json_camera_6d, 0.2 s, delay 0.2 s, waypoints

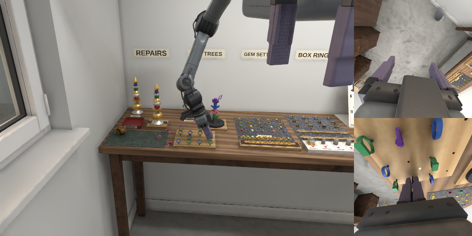R 158 87 1317, 40 86 32, 11 -39 91, 8. L 148 -64 315, 1 92 39, -25 -38 89, 94. Base. Camera 628, -1 -92 -39
{"right": {"position": [0.158, 0.087, 1.317], "rotation": [-0.908, 0.334, 0.253, 0.109, -0.394, 0.913], "gripper": 0.008}, "left": {"position": [0.148, -0.064, 0.315], "rotation": [-0.968, 0.104, -0.227, -0.250, -0.381, 0.890], "gripper": 0.094}, "base": [0.000, 0.000, 0.000]}

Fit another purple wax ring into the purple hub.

{"right": {"position": [0.163, 0.058, 1.315], "rotation": [-0.908, 0.335, 0.253, 0.110, -0.393, 0.913], "gripper": 0.008}, "left": {"position": [0.148, -0.064, 0.315], "rotation": [-0.968, 0.104, -0.227, -0.250, -0.381, 0.890], "gripper": 0.094}, "base": [0.000, 0.000, 0.001]}
